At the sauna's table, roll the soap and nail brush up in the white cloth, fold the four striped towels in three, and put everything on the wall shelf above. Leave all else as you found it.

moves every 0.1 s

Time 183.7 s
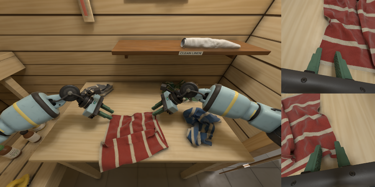C542 R513612329433575499500501600030e607569278 L457613324567574499499499400029e372575264 E500542

hold
hold
R498503499 L501504500
R496507499 L501507500
R494510499501500501500 L501509500
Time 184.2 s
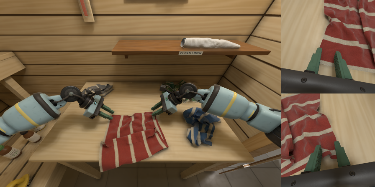C542 R512614329433575500500501600030e607570279 L457615324567574499499499400029e372575264 E500542

R495509500 L501508501500499501500
R497506499 L501505500
hold
hold
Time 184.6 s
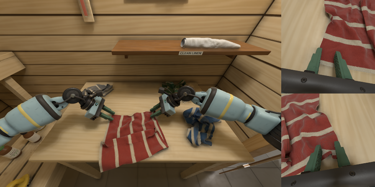C542 R510616329433574500500500600030e606571279 L458617324566575499500499400029e373576264 E500542

hold
L500501500
R500502500 L500503500
R500504500 L500504500
R500504500 L500504500
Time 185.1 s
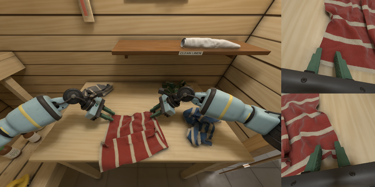C542 R510617329433574500500500600030e606571278 L458618324566575499500499400029e373577264 E500542

R500504500 L500504500
R500504500 L500504500
R500504500 L500504500
R500504500 L500505500500500500500
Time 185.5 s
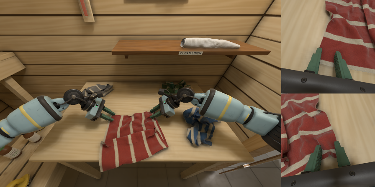C542 R510619329433574500500500600030e606572279 L458619324567574500500500400029e373577264 E500542

R500504501
R500505501
L500504500
R500504500
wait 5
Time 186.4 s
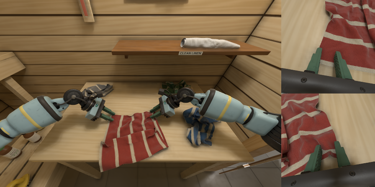C542 R510619329432574500500500600030e606572278 L458619324567574500500500400029e373577264 E500542

R500504500499501499500
hold
hold
R500505500500500499490 L500504500500500500490
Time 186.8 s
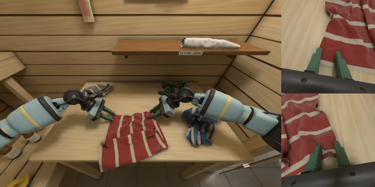C542 R510619329433574501501500600029e606572279 L458619324567574500500500400029e373577264 E500542

R500504500500500499490 L500504500500500500490
R500504500500500499490 L500504500500500501490
L500504501500500501495
hold
